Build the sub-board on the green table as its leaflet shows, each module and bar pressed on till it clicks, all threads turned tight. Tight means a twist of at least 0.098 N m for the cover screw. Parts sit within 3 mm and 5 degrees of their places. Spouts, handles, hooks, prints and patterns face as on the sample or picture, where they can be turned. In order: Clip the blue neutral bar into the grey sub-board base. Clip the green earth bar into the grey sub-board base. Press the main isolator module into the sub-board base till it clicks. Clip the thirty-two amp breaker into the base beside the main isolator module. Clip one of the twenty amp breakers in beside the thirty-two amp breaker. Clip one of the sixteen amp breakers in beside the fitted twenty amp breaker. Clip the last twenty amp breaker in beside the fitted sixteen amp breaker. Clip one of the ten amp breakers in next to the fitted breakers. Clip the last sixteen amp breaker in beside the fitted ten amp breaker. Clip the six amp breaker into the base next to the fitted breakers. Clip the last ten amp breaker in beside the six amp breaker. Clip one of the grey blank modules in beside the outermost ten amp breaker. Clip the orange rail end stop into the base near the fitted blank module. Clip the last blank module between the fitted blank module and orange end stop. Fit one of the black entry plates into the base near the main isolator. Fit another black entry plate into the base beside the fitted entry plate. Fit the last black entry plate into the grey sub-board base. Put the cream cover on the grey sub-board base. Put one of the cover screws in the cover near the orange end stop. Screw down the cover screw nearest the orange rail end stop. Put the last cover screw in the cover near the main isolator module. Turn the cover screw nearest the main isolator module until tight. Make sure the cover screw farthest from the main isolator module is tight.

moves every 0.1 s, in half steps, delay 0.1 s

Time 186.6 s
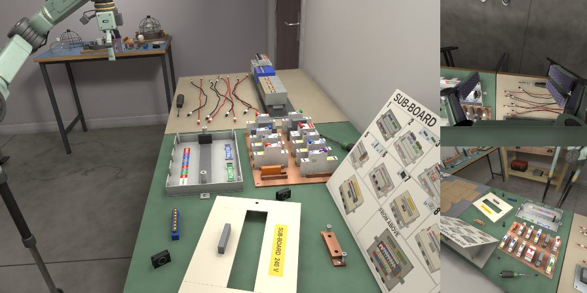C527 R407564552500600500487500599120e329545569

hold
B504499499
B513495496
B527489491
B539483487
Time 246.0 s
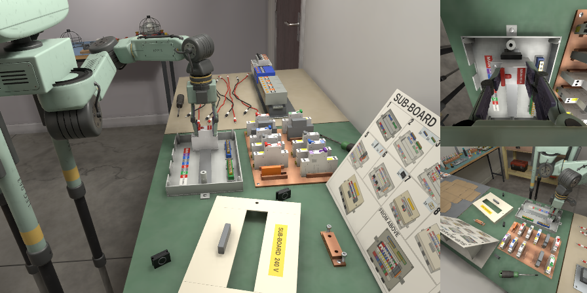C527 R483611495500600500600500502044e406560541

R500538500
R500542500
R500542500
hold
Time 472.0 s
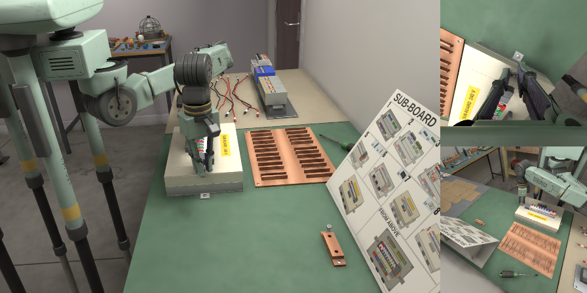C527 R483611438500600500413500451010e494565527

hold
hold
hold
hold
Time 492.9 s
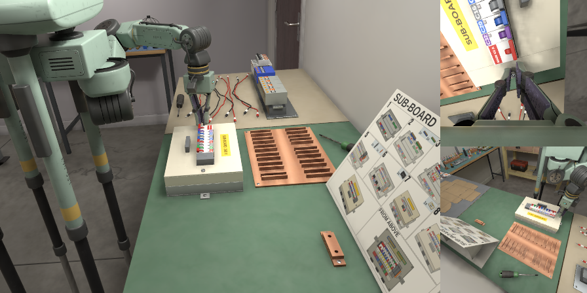C527 R481607506500600500403500526009e406549557

R502500499
hold
R501502502
hold
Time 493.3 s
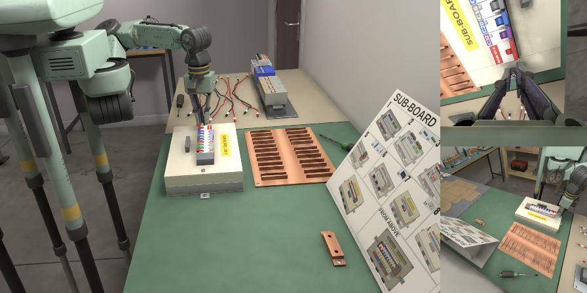C527 R481608506500600500403500526009e406549557

R500502500
hold
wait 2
R500504500
R500506500
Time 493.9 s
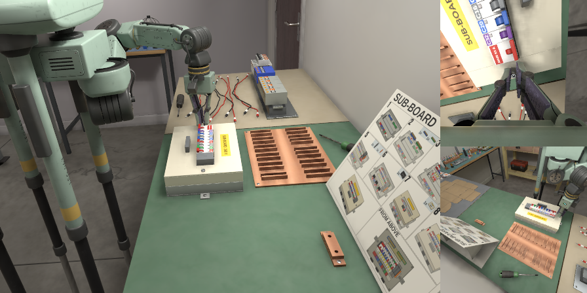C527 R481608506500600500403500526009e406550557

hold
hold
hold
R500504500
R500506500
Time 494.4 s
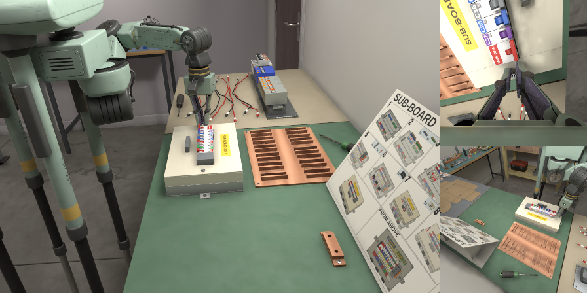C527 R481609506500600500403500526009e406550557

R500508500
R500506500500504500500
R500504500499520498500
R498502501499540498500e500520506
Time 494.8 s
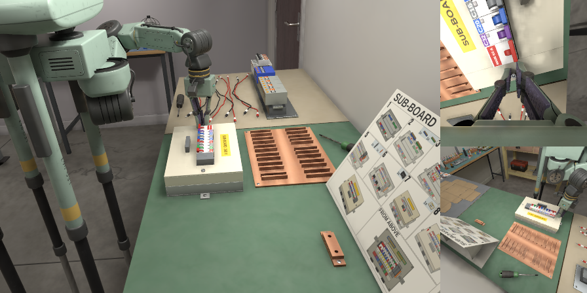C527 R481610506500600500405500531009e407551558

R498502501500574500500
R497502503500602500500
R498502504499616498500e512560514
R498502504499620498500e508548509
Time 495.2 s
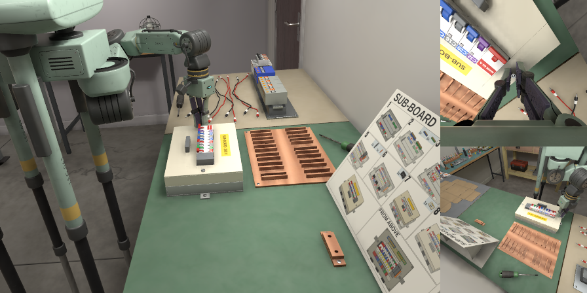C527 R480610507500600500443500582009e408561561

R500502506499624498500e500524503
R502502506500624500500e498506501
R504502505500624500500e501504502
R504502505499624498500e497496497
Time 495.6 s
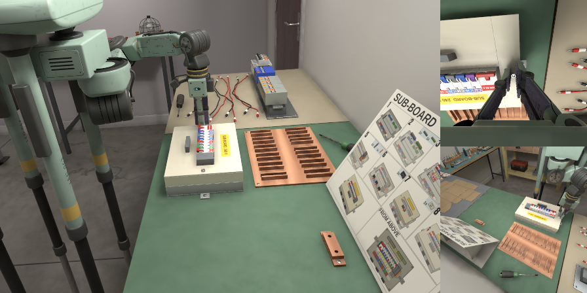C527 R480610508500600500526500596009e408564561

R505502503497624500500e500502500
R507502502500622500500e503496500
R508502501499624498500e507508502
R507502499499624498500e503500500
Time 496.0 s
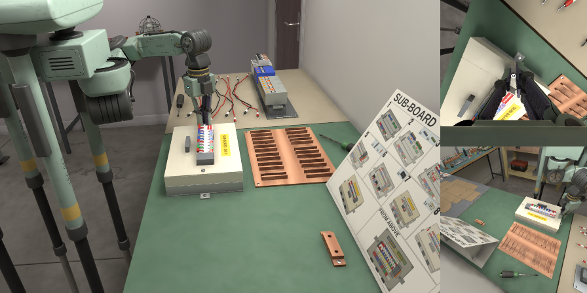C527 R481610509500600501591500541009e409564561

R509502498497624500500e506498500
R507502496497624500500e506498500
R506502495499624498500e508504501
R505502493499622498500e508504501
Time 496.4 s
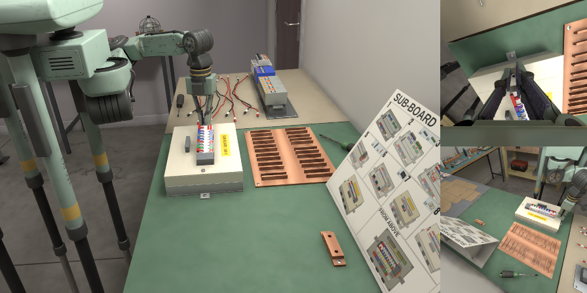C527 R482610509500600501589500455009e410563561

R505502493497622500500e508504501
R503502492498622501500e507500502
R502502493498612501500e511514504
R501502492497598500500e503502500
